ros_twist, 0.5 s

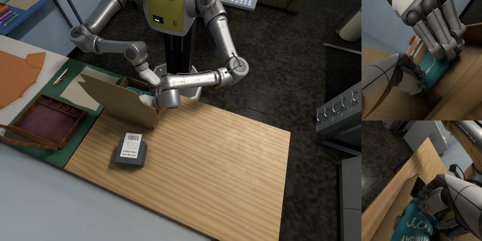R 563 95 61, 33 -6 -94, 14 99 -2, 0, tips 18 47 133, 26 63 136, 4 62 137, -12 54 131. L 677 81 56, 29 -29 -91, 21 95 -24, 1, tips 18 -46 133, 26 -63 137, 7 -64 137, -11 -55 132. Base. Camera 996 400 812, -40 -13 -90, -34 94 1

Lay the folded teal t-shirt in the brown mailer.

right_twist: {linear: {x: 0.002, y: 0.020, z: -0.015}, angular: {x: -0.01, y: -0.01, z: -0.03}}
right_gripper: {position: 0.000}
right_thumb: {thumb_x: 0.000, thumb_y: 0.000, thumb_z: 0.000}
right_index: {index_x: 0.000, index_y: 0.000, index_z: 0.000}
right_middle: {middle_x: 0.000, middle_y: 0.000, middle_z: 0.000}
right_ring: {ring_x: 0.000, ring_y: 0.000, ring_z: 0.000}
left_twist: {linear: {x: 0.001, y: 0.018, z: -0.011}, angular: {x: -0.02, y: 0.00, z: -0.04}}
left_gripper: {position: 0.000}
left_thumb: {thumb_x: 0.000, thumb_y: 0.000, thumb_z: 0.000}
left_index: {index_x: 0.000, index_y: 0.000, index_z: 0.000}
left_middle: {middle_x: 0.000, middle_y: 0.000, middle_z: 0.000}
left_ring: {ring_x: 0.000, ring_y: 0.000, ring_z: 0.000}
cmd_vel: {linear: {x: 0.000, y: 0.000}, angular: {z: 0.000}}
